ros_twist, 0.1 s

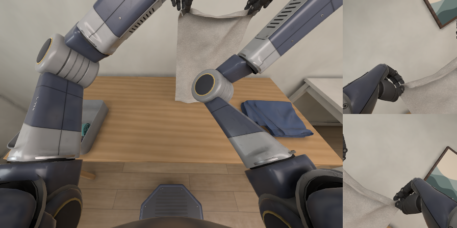R 622 -267 1344, 58 11 -80, 81 -2 59, 0, tips 13 40 125, 25 50 126, 4 53 126, -13 47 122, -28 49 110. L 622 -54 1344, 58 -11 -81, -81 -1 -58, 0, tips 16 -44 122, 22 -60 126, 4 -56 125, -12 -52 121, -27 -54 109. Base. Head 0 52. Camera 110 -1 1424, 62 0 -79, 0 -100 0

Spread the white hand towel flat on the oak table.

right_twist: {linear: {x: 0.000, y: 0.000, z: 0.000}, angular: {x: 0.00, y: 0.00, z: 0.00}}
right_gripper: {position: 0.000}
right_thumb: {thumb_x: 0.000, thumb_y: 0.000, thumb_z: 0.000}
right_index: {index_x: 0.000, index_y: 0.000, index_z: 0.000}
right_middle: {middle_x: 0.000, middle_y: 0.000, middle_z: 0.000}
right_ring: {ring_x: 0.000, ring_y: 0.000, ring_z: 0.000}
right_little: {little_x: 0.000, little_y: 0.000, little_z: 0.000}
left_twist: {linear: {x: 0.000, y: 0.000, z: 0.000}, angular: {x: 0.00, y: 0.00, z: 0.00}}
left_gripper: {position: 0.000}
left_thumb: {thumb_x: 0.000, thumb_y: 0.000, thumb_z: 0.000}
left_index: {index_x: 0.000, index_y: 0.000, index_z: 0.000}
left_middle: {middle_x: 0.000, middle_y: 0.000, middle_z: 0.000}
left_ring: {ring_x: 0.000, ring_y: 0.000, ring_z: 0.000}
left_little: {little_x: 0.000, little_y: 0.000, little_z: 0.000}
cmd_vel: {linear: {x: 0.000, y: 0.000}, angular: {z: 0.00}}
head: {pan: 0.00, tilt: 0.00}
